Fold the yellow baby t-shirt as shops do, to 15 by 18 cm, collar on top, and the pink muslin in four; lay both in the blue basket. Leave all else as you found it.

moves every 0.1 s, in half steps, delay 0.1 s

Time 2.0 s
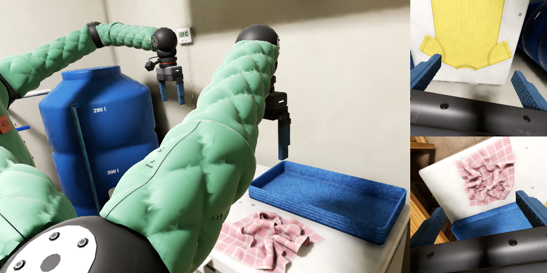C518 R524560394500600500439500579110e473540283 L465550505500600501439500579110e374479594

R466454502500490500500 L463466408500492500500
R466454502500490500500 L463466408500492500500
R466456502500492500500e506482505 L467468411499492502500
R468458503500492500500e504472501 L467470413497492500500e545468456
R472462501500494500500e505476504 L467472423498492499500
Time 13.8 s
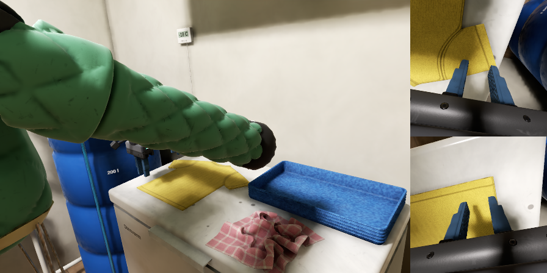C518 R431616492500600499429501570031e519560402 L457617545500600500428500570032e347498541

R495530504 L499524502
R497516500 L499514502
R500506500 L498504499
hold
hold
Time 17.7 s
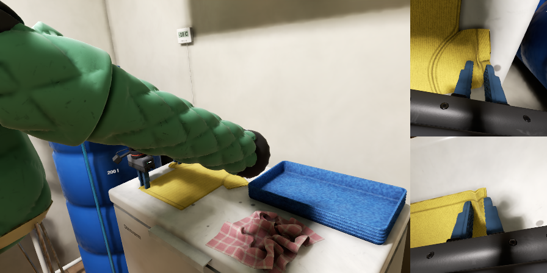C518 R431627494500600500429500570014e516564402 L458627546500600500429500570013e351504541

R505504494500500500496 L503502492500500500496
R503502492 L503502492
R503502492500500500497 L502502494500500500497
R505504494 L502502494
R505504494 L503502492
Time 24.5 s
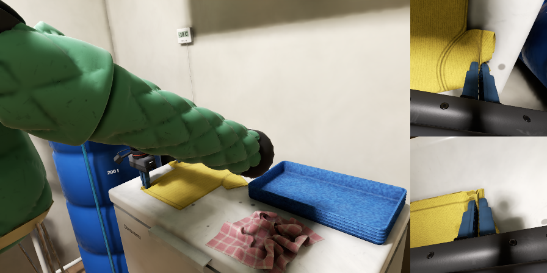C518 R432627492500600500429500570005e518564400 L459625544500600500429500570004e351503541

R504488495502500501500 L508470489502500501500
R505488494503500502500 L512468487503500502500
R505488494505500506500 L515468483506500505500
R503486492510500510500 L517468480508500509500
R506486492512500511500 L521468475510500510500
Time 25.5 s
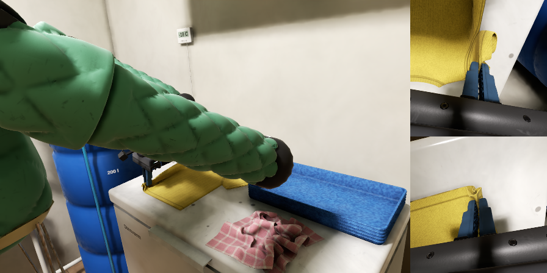C518 R435622489487598513430482569005e526565390 L469611534487598513430482569004e365494539

R507492488512500511500 L531488465510500510500
R508496486510500510495 L531492465512500511500
R507492490510500510500 L531490465512500511500
R508496489510500510500 L529496467510500510500
R506498489510500510500 L528500469510500510500
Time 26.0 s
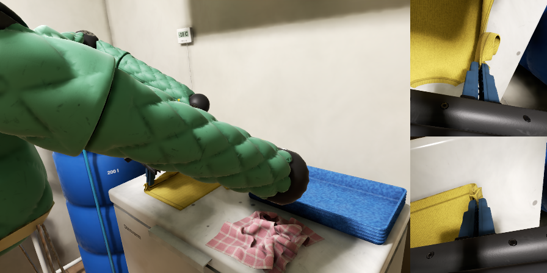C518 R437621487478595522432468566003e530569379 L478609526478595523432468566004e382491536

R508498489512500511500 L528504469510500510500
R507498490512500511500 L529506467510500510500
R508500489510500510500 L528508469510500510500
R506500489510500510500 L524512471512500511500
R504502491512500511500 L521516475512500511500
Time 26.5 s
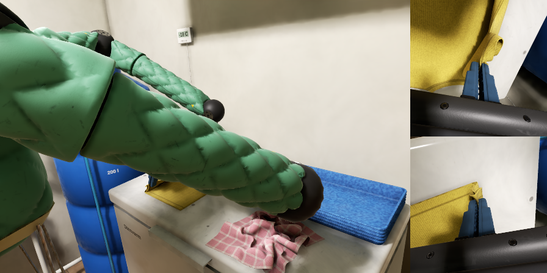C518 R440621485469590531436456563003e533572369 L486611518469590531436456563004e398492530

R505502494512500511500 L519518477510500510500
R505502494510500510500 L518518479510500510500
R503504492510500510500 L516520482510500510500
R502502494510500510500 L512520487510500507500
R501502496508500509500 L507520488510500507500
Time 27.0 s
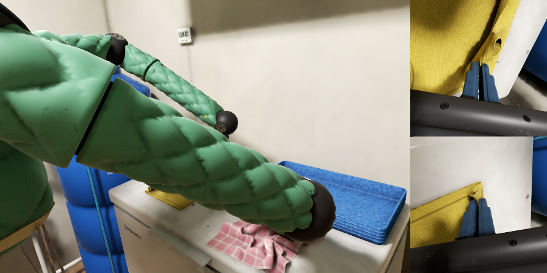C518 R441622483460583539441444558003e534576359 L491617513460583539441444558003e413497523

R500504497507500508500 L504518491508500506500
R498502499505500506500 L502514494505500504500
R498500499 L501510498503500502500
R497502498502500501500 L498510499e517518487
L498508499e516518489
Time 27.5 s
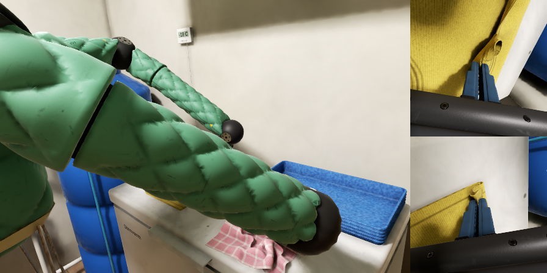C518 R442623483456579543444439555003e534578354 L493622512456579543443438555003e420501518

L498504499e512514491
R498498499
hold
hold
hold
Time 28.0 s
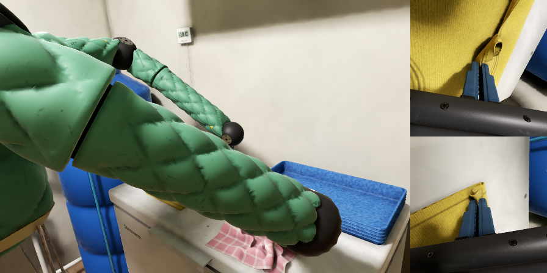C518 R442624483456579543444438555003e534578354 L493623511456579543443439555003e421501518

hold
hold
R497498500 L497498500
R496500502
L496498499
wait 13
R494494501500500500511 L496494502500500500510e497520500
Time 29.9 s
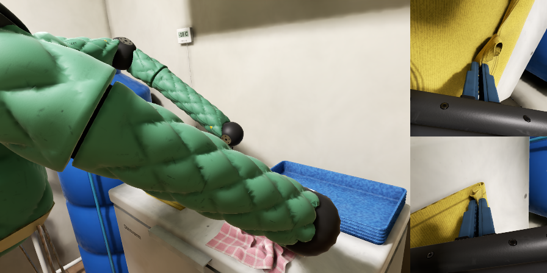C518 R441624483456579543444438555003e534579354 L492623512456579543443439555003e421501518

R492492504500500500521 L494492505500500500521e492524504
R491490506 L490492507e492518504
R491490506500500500510 L491490506500500500509e496514502
R491490506 L494488505e497508500
R492492504 L492490504e501504498
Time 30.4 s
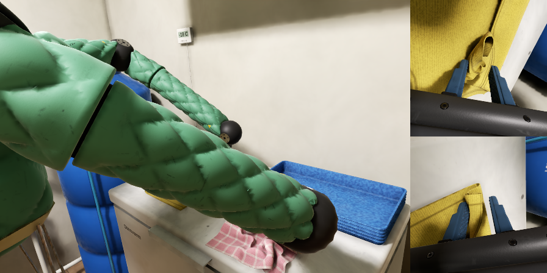C518 R440622484456579543444438555034e534578356 L491622513456579543443439555034e417502520

R496494502
R498496499
R501494496 L502494497
R503492492 L505490494
R510486487 L508484489
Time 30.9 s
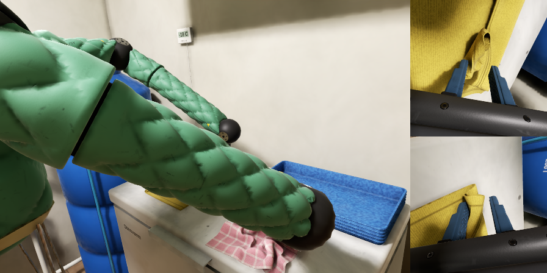C518 R439621485456579543444438555034e533578357 L490621514456579543443439555034e417501520

R515478483 L512480484
R518472479 L519472477
R520468473498500499500 L522466474498500499500
R516466475493500492500 L512464477493500492500
R507464478488500486500 L502464484485500487500
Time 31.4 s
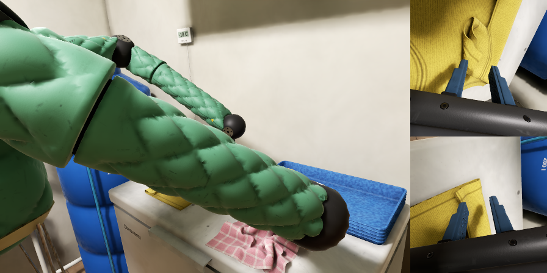C518 R444616480456579543444439556034e538574352 L495615509457579543443439555034e420498518

R503464480483500483500 L495464486482500484500
R501462481483500483500 L494464488483500483500
R504462481483500483500 L495462486485500484500
R504462478482500484500 L497462483483500485500
R507460478482500484500 L497462483482500484500
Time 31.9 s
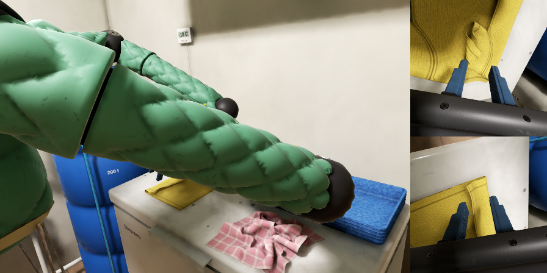C518 R446606474469590532436456563034e542565359 L495606505469590531436456563034e408493525

R507462478483500483500 L499462484483500483500
R505464476483498483500 L496464485485500484500
R504462478483498485500 L496464485483500485500
R507460478482500484500 L497462483482500484500
R507460478483500483500e501468538 L497462483483500485500
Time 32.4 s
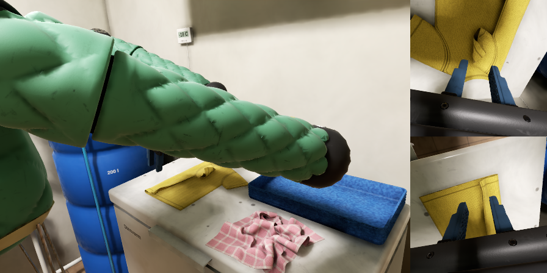C518 R448596468483597517431476568034e544554369 L495596501483597516431477568034e395491531

R505462479485500484500 L499464484485500487500
R505466479485500487500 L498466486485500487500e470504510
R505472484488500489500 L500470487488500489500
R503478485492500491500 L500478490492500491500
R503484490495500494500 L500484490495500494500
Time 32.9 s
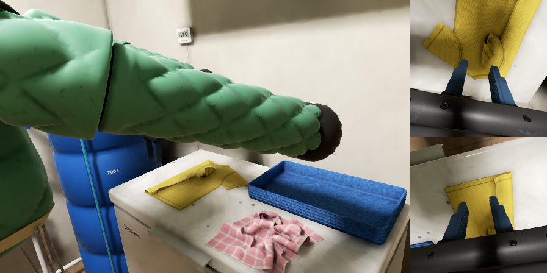C518 R450588464497600503429495570034e544545378 L495587498496600503429496570034e384490535

R502490491495500496500 L500490493496500495500
L501494496498500499500
hold
hold
hold
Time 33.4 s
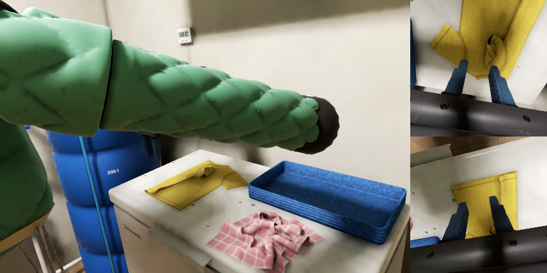C518 R451585462500600500429500570034e544543380 L495585497500600500429500570034e381490536

hold
hold
R501496496 L499498494
L500498493
hold
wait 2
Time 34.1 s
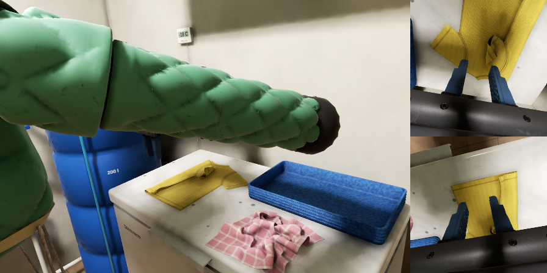C518 R451585462500600500429500570034e544543380 L495586496500600500429500570034e381490536

R500498497 L498504503500500500496
R500500497 L493514510500500500490
R501502496 L487532520
R504504495500500500497 L485546531500500500482
R505504496 L481554536
R506506495 L480558540501498498481
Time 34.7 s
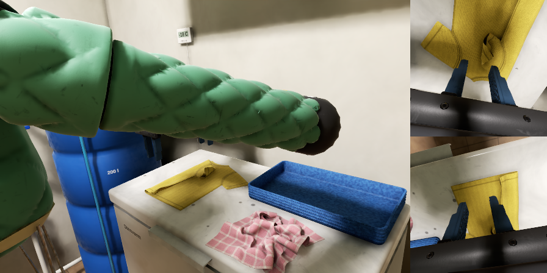C518 R451586462500600500429500570031e544543380 L492593501499600499429500570028e379494537

R508508493 L479562542e494538501
R508510493 L479562539500500500492
R509512492 L477560541
R510516490 L479564539
R512516491 L487562528
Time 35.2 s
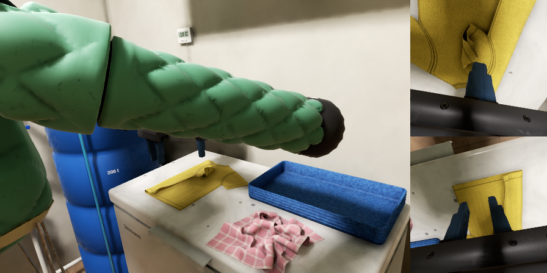C518 R453590461500600500429500570031e545544376 L487610513500600499428500570000e374503538

R513518492 L495558514
R514518491 L496546505
R513518490 L499526502
R512518491 L502510494
R513518492 L507504488
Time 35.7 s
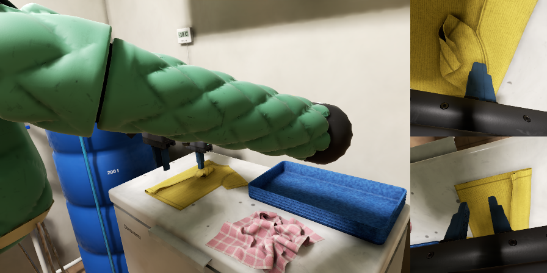C518 R457595460500600500429500570031e547545372 L485624518500600499428500570000e373511537

R513518492 L515500483e533504492
R513518492 L521496478e537508490
R513518492 L523494475e536514489
R513516492501500498497 L522496474e536510489
R513520490 L521498475e533512489
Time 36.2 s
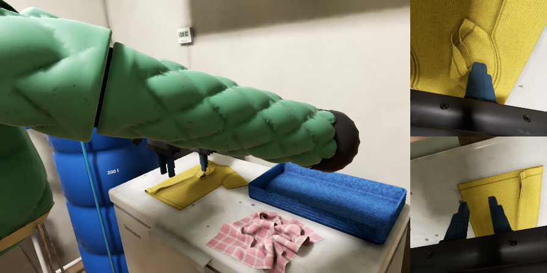C518 R461601458500600500429500570031e548547368 L489625514500600499429500570000e378511536

R512518491 L521496475
R513516492 L521496475
R513518492 L521498475
R512518491 L523498475
R512518491 L523496475
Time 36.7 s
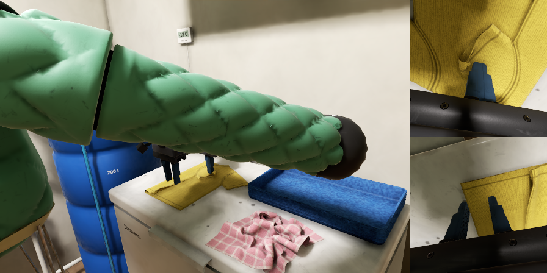C518 R464606457501600500429500570028e549549364 L495625508500600499428500570000e385512534

R510520493 L521496475
R509520494 L521496475
R506522495 L521498475
R502522497 L519496477
R501522498 L517492480
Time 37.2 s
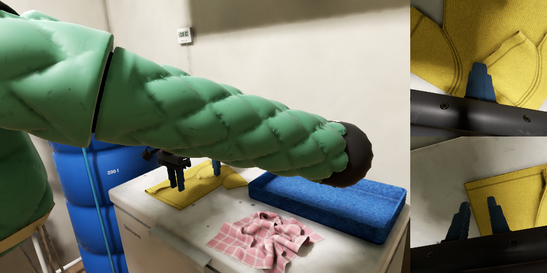C518 R467613455500600500429500570028e549551360 L501625502500600499428500570000e392513532

R501522498 L515486483501500498510
R502520497 L519478481501500498508
R501518496 L525468476500500500512
R500516497 L526460475
R500516497 L525454473500500500514
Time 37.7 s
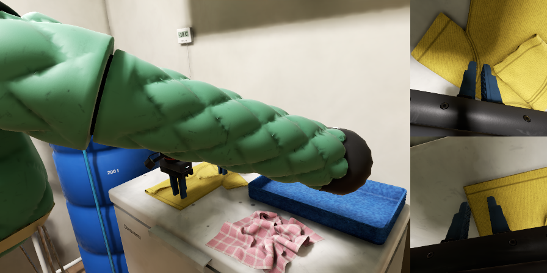C518 R468619455500600500429500570028e548554359 L507621497500600500428500570006e397512530

R501512498 L522450474e532484487
R501510498 L521450475500500500506e532480487
R498508499 L523450475
R498506499 L519458477
L515464483
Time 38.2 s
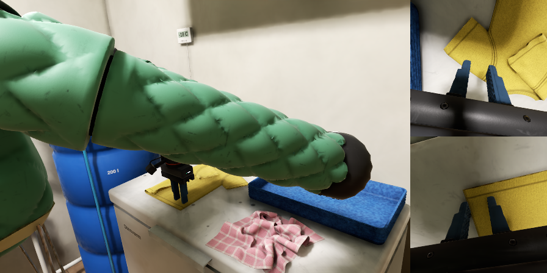C518 R469623455500600500429500570028e548555358 L514609490500600500428500570026e403505528

R498500499 L506478489
L502490494
L500496497500500500503
hold
hold
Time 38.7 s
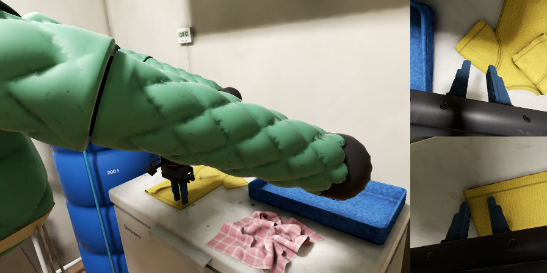C518 R469624455500600500429500570028e548555358 L517604488500600500428500570026e405503527

hold
hold
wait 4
R497498500 L497496500
hold
hold
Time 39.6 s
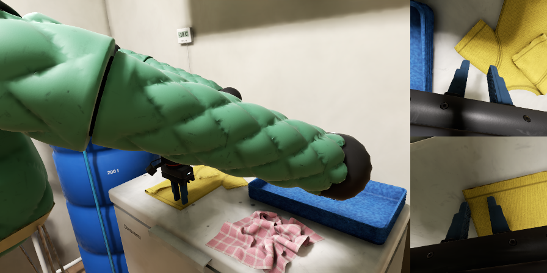C518 R469624455500600500429500570028e548556358 L516604488500600500428500570029e405503527

hold
R498498499 L501506496
L505516494
R498500499 L513530490
R498502499 L518540486
R498502499 L519546484
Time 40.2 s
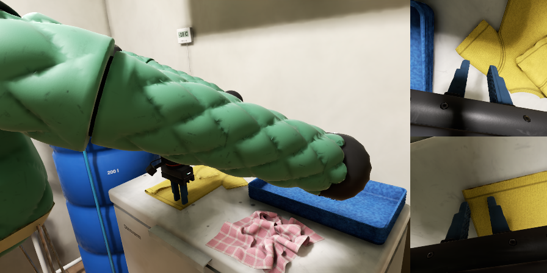C518 R469624455500600500429500570028e547556358 L518608487500600500428500570029e407505526

R498502499 L519546484
R497502498 L514548488
R497502498499500502500 L506546495501500498500
L501536496
L500522497
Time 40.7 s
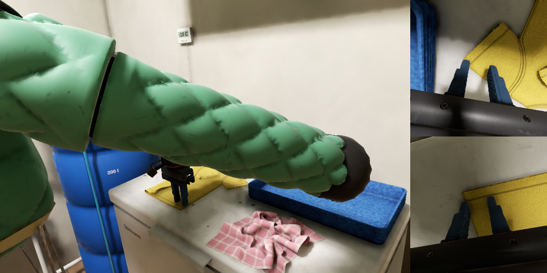C518 R469625455500600500429500570028e547556358 L523622484500600500428500570029e413514521

R497498500 L498510499
hold
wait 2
R498498499
R498500499 L498500499
R498502499 L497502498
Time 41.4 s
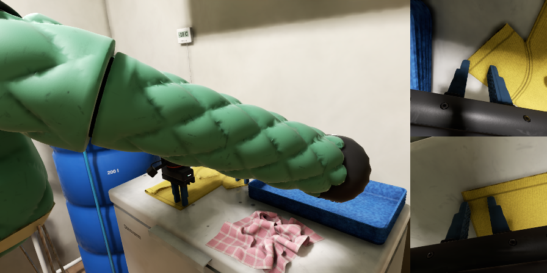C518 R469626455500600500429500570028e547556358 L523626484500600500428500570029e414517520

R498504499 L496504499
R497504500 L497502500
R497504500 L498502499
R498502499 L498502499500500500497
R498502499 L497504500500500500509
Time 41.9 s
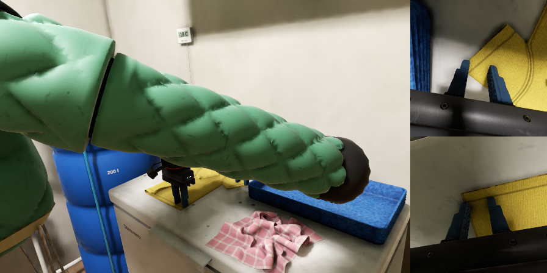C518 R469627455500600500429500570028e547557358 L523627483500600500428500570029e414517520

R498502499
R498504499 L498502499
L498504499
hold
R498502499500500500500
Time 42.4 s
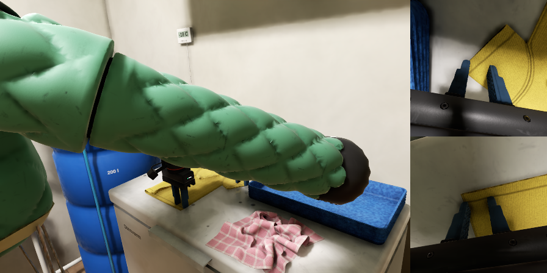C518 R469627455500600500429500570028e547557358 L523627483500600500428500570028e414518520

hold
hold
R497502500500500500494 L497502500500500500495
R494502501 L495502504
R493502502498500499490 L492502504501500498490
R492502504 L492502504
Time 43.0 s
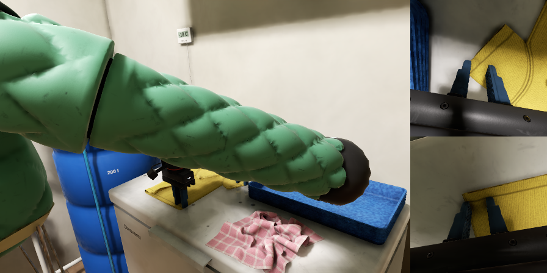C518 R468627455499600500429499570018e547557358 L523627484500600500429500570018e414518520

R494502505500500500493 L491502506500500500494
R494502505 L491502506
R493502502500500500497 L492502504502500501496
R493504502 L492502504
R495502504500500500495 L492502504500500500495
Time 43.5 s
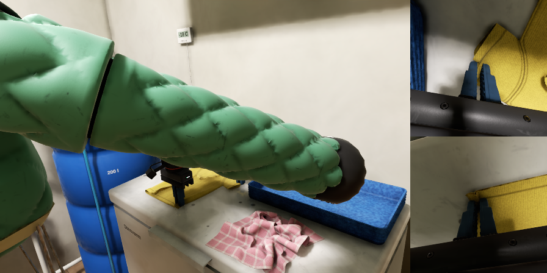C518 R467627456499600500429499570006e546558360 L522627485500600500429500570007e413518521

L492502504
hold
hold
L497504500
R496502499
